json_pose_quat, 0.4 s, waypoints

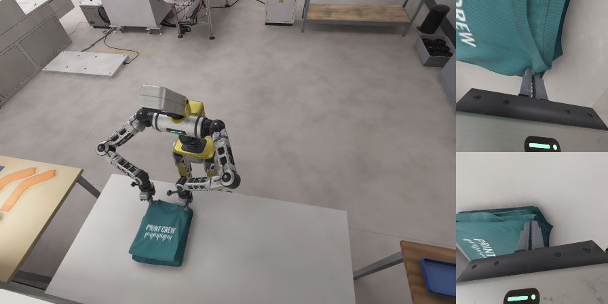R 416 -131 86, 27 6 -96, -94 -20 -28, 3. L 400 99 88, 27 0 -96, -96 -2 -27, 4. Base. Camera 834 565 1391, -55 -21 -81, -27 96 -6
{"right": {"position": [0.416, -0.131, 0.086], "rotation": [0.108, -0.771, 0.621, -0.087], "gripper": 0.003}, "left": {"position": [0.400, 0.099, 0.088], "rotation": [0.098, -0.708, 0.693, -0.097], "gripper": 0.004}, "base": [0.000, 0.000, 0.000]}

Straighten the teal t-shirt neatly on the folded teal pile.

{"right": {"position": [0.413, -0.131, 0.081], "gripper": 0.005}, "left": {"position": [0.400, 0.099, 0.082], "rotation": [0.096, -0.708, 0.693, -0.098], "gripper": 0.002}}
